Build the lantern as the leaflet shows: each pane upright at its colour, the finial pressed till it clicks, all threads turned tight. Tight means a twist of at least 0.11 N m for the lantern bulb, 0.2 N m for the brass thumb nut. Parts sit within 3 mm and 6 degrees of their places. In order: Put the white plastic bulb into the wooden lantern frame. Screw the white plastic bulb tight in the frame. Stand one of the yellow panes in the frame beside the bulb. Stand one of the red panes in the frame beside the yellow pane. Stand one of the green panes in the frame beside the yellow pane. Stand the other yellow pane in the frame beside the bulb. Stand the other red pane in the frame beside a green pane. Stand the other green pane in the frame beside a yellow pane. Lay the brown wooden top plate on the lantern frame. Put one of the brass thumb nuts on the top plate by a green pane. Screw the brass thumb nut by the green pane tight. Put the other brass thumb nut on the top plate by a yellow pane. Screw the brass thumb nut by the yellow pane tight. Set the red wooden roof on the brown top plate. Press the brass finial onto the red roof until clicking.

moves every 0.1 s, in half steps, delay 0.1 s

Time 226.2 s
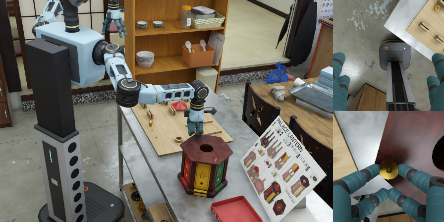C531 R538732584500600500503500400020t519483630i519519631m481506627r481493627e465670559 L429674746500600500582500443112t519566631i519434631m481434631r481566631e354631753

R507498522500648500500e514514507
R511498517500648500500e519514509
R515496515500650498500e517514509
R519496511500650498500e521512511
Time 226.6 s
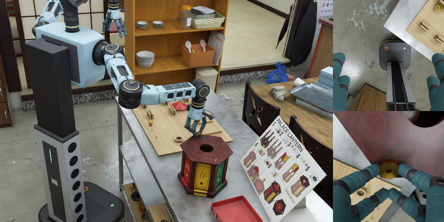C531 R539732587499600500427499432020t519483630i519519631m481506627r481493627e468672560 L429674746500600500582500443112t519566631i519434631m481434631r481566631e354631753

R520496505500650500500e521512511
R522498501500650500500e521510511
R522498495500648500500e519512511
R520496491500648500500e515510509
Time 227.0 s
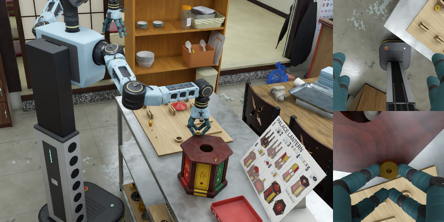C531 R543732588499600500401499511020t519483630i519519631m481506627r481493627e471674562 L429674746500600500582500443112t519566631i519434631m481434631r481566631e354631753

R517496485500648498500e513514509
R513496481500650498500e508514508
R509496477500650500500e504514506
R505496476500650500500e504514506
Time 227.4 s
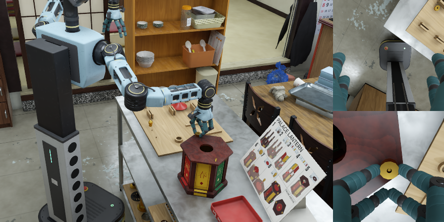C531 R546732586500600501443500583020t519483630i519519631m481506627r481493627e473676563 L429674746500600500582500443112t519566631i519434631m481434631r481566631e354631753

R501496476500648500500e498516504
R495496476500648500500e494518502
R489496477500648500500e492520502
R487496479500640500500e488518501
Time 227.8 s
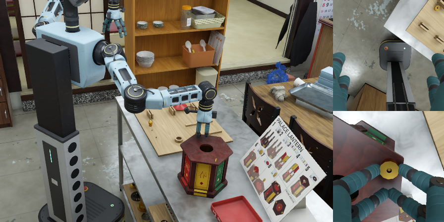C531 R547732582500600501525499597020t519483630i519519631m481506627r481493627e472679564 L429674746500600500582500443112t519566631i519434631m481434631r481566631e354631753

R485496483500624500500e488518501
R485496489500594500500e492512500
R490496495500556500500e496510502
hold
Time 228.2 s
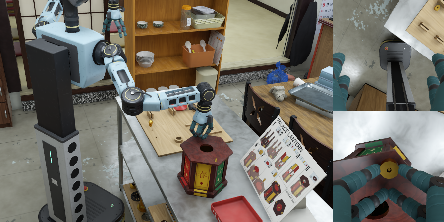C531 R545732580501600500580500560020t519483630i519519631m481506627r481493627e470682564 L429674746500600500582500443112t519566631i519434631m481434631r481566631e354631753

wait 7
R496494498
hold
hold
Rt500509497i500484494m500495498r500505498
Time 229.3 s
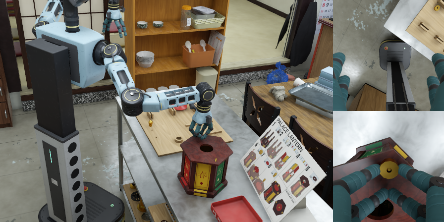C531 R545732580501600500584500555020t519483630i519519631m481506627r481493627e469683564 L429674746500600500582500443112t519566631i519434631m481434631r481566631e354631753

Rt500503499i500494498m500498499r500502499
Rt500499500i500501500m500501500r500499500
R498496500500494500500t500497500i500503500m500503500r500497500
R502496504500466500500t500495500i500504500m500505500r500495500
R506498508500434500500
R509498514500398500500t500498500m500508501r500494501e518482501
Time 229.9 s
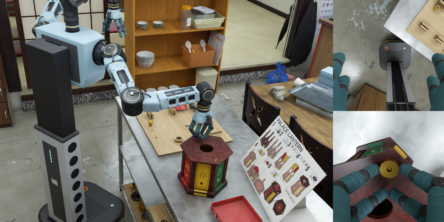C531 R545731580501600500581500559026t519480631i519522631m481508627r481491627e470682564 L429674746500600500582500443112t519566631i519434631m481434631r481566631e354631753

R509500518500374500500i500499500m500509503r500492503e516482501
R507498522500358500500i500499500m500510503r500491503e514484501
R501498522500352500500t500499501m500508503r500492503e512482499
R497498522500350500500m500506502e506482498
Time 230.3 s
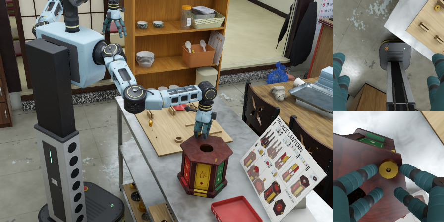C531 R547732582500600500528500596030t519478631i519523631m481517629r481483629e472679564 L429674746500600500582500443112t519566631i519434631m481434631r481566631e354631753

R491498523500350500500t500499500r500496501e504484498
R487498521500348500500e500484496
R483498519500348500500e496486494
R479498515500350500500e492486492
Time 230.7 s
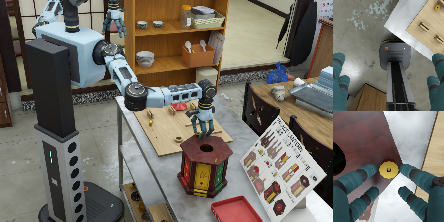C531 R546731586500600500445500583030t519477631i519523631m481522631r481478631e473676563 L429674746500600500582500443112t519566631i519434631m481434631r481566631e354631753

R477498511500350500500e487486491
R474498507500350500500e485488491
R474500501500350500500e485488491
R474500495500348500500e479488489
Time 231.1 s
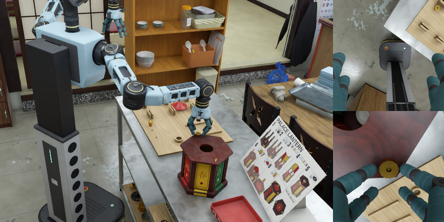C531 R543731588499600500401499511030t519477631i519523631m481523631r481477631e471674562 L429674746500600500582500443112t519566631i519434631m481434631r481566631e354631753

R475500489500348500500e479488489
R477498485500348500500e481490491
R481498483500350500500e483486491
R485498481500350500500e486486493
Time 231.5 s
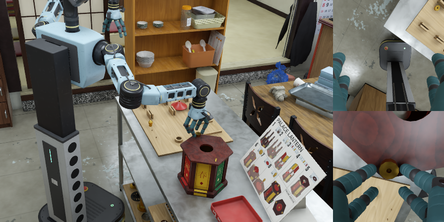C531 R539732587500600500427499431030t519477631i519523631m481523631r481477631e468672560 L429674746500600500582500443112t519566631i519434631m481434631r481566631e354631753

R489498477500350500500e486486493
R495498476500350500500e490486495
R501498476500352500500e500488498
R505498480500366500500e504490500
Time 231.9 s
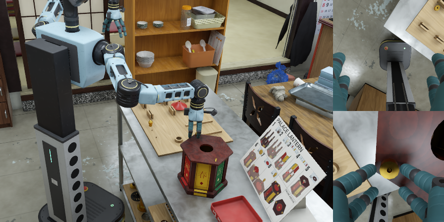C531 R538732584500600500505500400030t519477631i519523631m481523631r481477631e466670559 L429674746500600500582500443112t519566631i519434631m481434631r481566631e354631753

R505498484500386500500t500505500i500495500m500495500r500505500e504490500
R503498490500424500500t500510500r500509500e502494500
Rt500507500i500495500m500495500r500504500
Rt500502500i500499500m500495500r500504500
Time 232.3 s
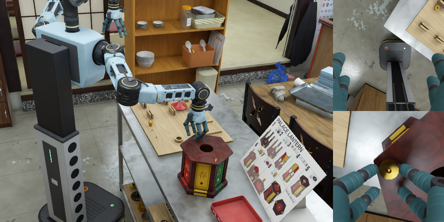C531 R539732581500600500567500426024t519481631i519520631m481520631r481480631e466668559 L429674746500600500582500443112t519566631i519434631m481434631r481566631e354631753

Rm500497500
Rt500517493i500473488m500476489r500524489
Rt500532482i500454469m500458470r500542470
R498500500500502500500t500539472i500448452m500454455r500546455
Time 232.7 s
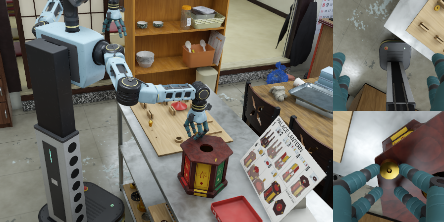C531 R539732581500600500571500430021t519483631i519520631m481513630r481487630e466668559 L429674746500600500582500443112t519566631i519434631m481434631r481566631e354631753

R496498500500508500500t500536476i500450458m500465467r500536467
R494498504500534500500t499534478i500451461m500466470r500534470
R492498508500566500500t499533479i500452462m500467471r500533471e498506500
R491498515500602500500t499533480i500452463m500467472r500533472e496510500
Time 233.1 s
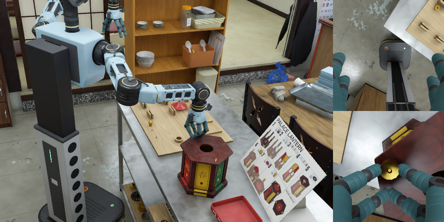C531 R539732581500600499567500426018t519485630i519518631m481505626r481496626e466668559 L429674746500600500582500443112t519566631i519434631m481434631r481566631e354631753

R491498519500626498500t500532481i500453464m500468473r500532473e500514502
R493498520500642498500e500512502
R497498522502648500500t501532481i500453465m500468474r500532474e506512504
R503498522502652500500e510512505
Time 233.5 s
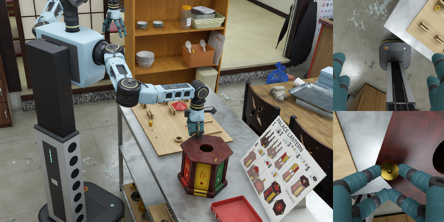C531 R538732584500600499508499400018t518485630i519519631m481505626r481496626e466670559 L429674746500600500582500443112t519566631i519434631m481434631r481566631e354631753

R507496522502652500500m500469474e519514509
R513498517500652500500t500531482i500454466r500531475e517514509
R515498515500650500500e521514511
R519498511500650500500e521512511
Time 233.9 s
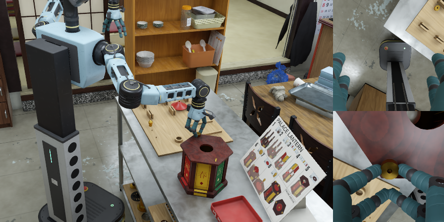C531 R539732587499600500429499429018t519485630i519519631m481505626r481495626e468672560 L429674746500600500582500443112t519566631i519434631m481434631r481566631e354631753

R520496505500652498500e519514511
R520496501500652498500e519514511
R520496497500648498500e515512509
R516496493500634498500e515512509
